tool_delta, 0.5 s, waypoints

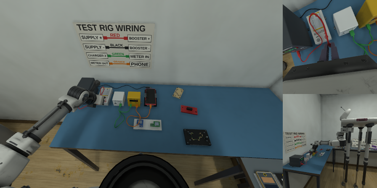R -246 561 457, 10 84 54, 98 1 -20, 9. Base. Camera 666, 0 74 68, 100 0 0

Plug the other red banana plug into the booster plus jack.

R518489535511522487491
